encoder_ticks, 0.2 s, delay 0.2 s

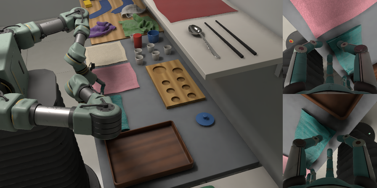R joints 87 27 -105 137 -148 103 81, 359 -93 44, 21 0 -98, -98 0 -21, 44, tips 0 -30 147, 26 15 146, -26 15 146. L joints 88 32 -106 138 -147 101 78, 366 116 45, 21 0 -98, 98 0 21, 45, tips 0 31 146, 26 -15 146, -26 -15 147. Torso joints 329. Base. Camera 374 -932 899, 16 74 -65, 96 -26 -6
3040,2358,849,3609,365,3221,2967,44,0,-30,147,26,15,146,-26,15,146,3048,2409,843,3616,371,3200,2934,45,0,31,146,26,-15,146,-26,-15,147,329,0,0,2048

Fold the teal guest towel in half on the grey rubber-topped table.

3069,2379,924,3522,563,3199,2842,44,0,-30,147,25,15,146,-27,15,146,3081,2426,911,3523,574,3182,2806,45,0,31,146,26,-15,147,-27,-15,147,329,0,0,2048
